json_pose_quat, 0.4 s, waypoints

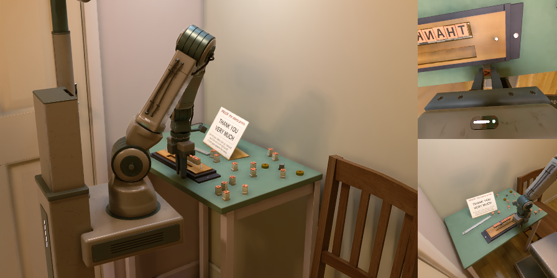R 312 191 25, 0 -1 -100, 11 -99 1, 15. Base. Camera -496 -1549 843, 44 83 -34, 88 -47 0
{"arm": {"position": [0.312, 0.191, 0.025], "rotation": [0.005, 0.998, 0.055, 0.001], "gripper": 0.015}, "base": [0.000, 0.000, 0.000]}

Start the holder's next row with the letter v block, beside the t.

{"arm": {"position": [0.312, 0.191, 0.053], "gripper": 0.012}}
